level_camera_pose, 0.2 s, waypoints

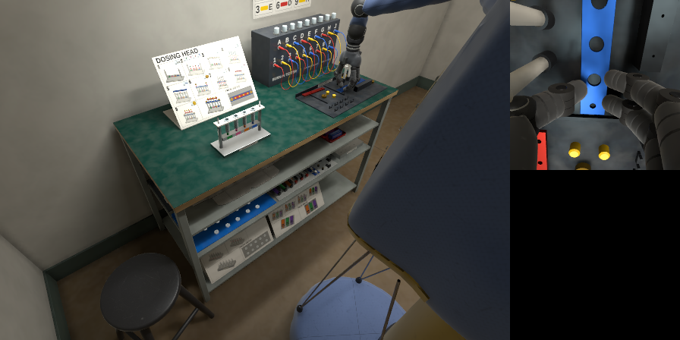R 456 644 1319, 0 100 0, 64 0 -77, 17, tips 0 -20 177, 15 19 178, -15 19 178. Base. Camera 1474, 0 68 73, 100 1 0
R614661580500600500564500423017t500500500i500500500m500500500 B500500500

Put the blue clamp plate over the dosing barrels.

R614661580500600500564500423008t500505500i500495500m500495500
